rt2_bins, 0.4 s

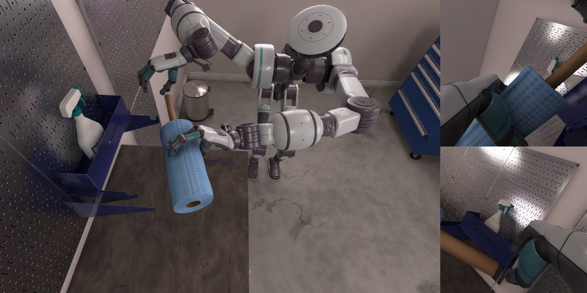R 502 -638 400, 21 -44 -87, 29 -82 49, 44, tips 21 26 153, 29 90 154, 5 91 154. L 800 -495 395, 57 -76 -33, -11 33 -94, 97, tips 21 6 152, 30 -115 158, 6 -107 156. Camera 1223 -352 1033, -59 -3 -81, -6 100 1

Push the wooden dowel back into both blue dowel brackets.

0 131 128 127 128 128 128 159 128 128 128 128 128 128 128 128 128 129 128 128 128 128 128 80 128 128 128 128 128 128 128 128 128
